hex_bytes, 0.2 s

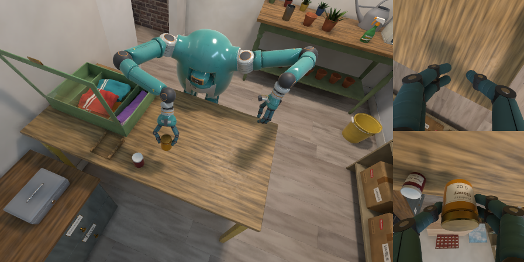R -71 862 538, -2 86 -50, 100 -1 -5, 48, tips 0 -32 145, 12 33 146, -12 33 146. L 415 797 670, -21 96 -17, -2 17 98, 25, tips 0 22 146, 12 -20 147, -12 -21 146. Base. Camera 1021, 8 81 58, 100 -9 0

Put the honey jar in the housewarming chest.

91F7546D584780685FBC7800800800800800800800800800800800800800800800CBC800800800800800800800800800800800800
